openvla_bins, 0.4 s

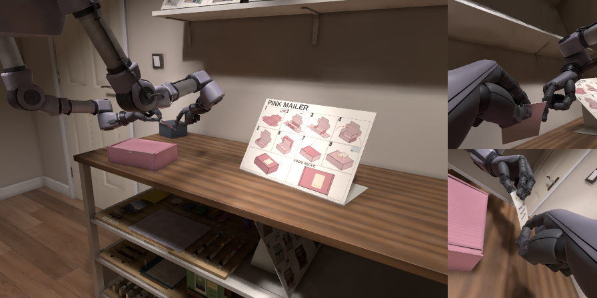R -154 -78 1266, -18 88 45, -64 -45 62, 0, tips 33 78 95, 26 110 121, 5 40 64, -11 38 59, -27 36 55. L -284 -133 1298, 91 42 0, -41 91 -3, 0, tips 16 -42 124, 21 -54 125, 5 -54 125, -12 -43 56, -28 -40 51. Base. Camera 1217, 2 -96 -29

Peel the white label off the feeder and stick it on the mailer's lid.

128 128 128 128 128 128 0 128 128 128 128 128 128 128 128 128 128 128 128 128 128 128 128 128 128 128 128 128 0 128 128 128 128 128 128 128 128 128 128 128 128 128 128 128 90 37 173
